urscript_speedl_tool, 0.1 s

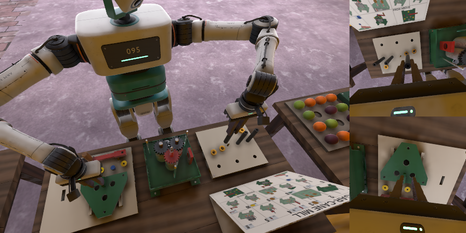R -310 687 154, 0 100 0, -97 0 -25, 28. L 250 554 329, 1 100 0, -97 0 -26, 19. Base. Camera 760, 1 81 59, 100 -2 0

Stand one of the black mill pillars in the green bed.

speedl(in_tool([0.000, 0.000, 0.000, 0.00, 0.00, 0.00]), a=5) # right
rq_move(199) # right
speedl(in_tool([0.066, 0.204, -0.098, 0.00, 0.00, 0.00]), a=5) # left
rq_move(254) # left
set_base([0.000, 0.000, 0.00])
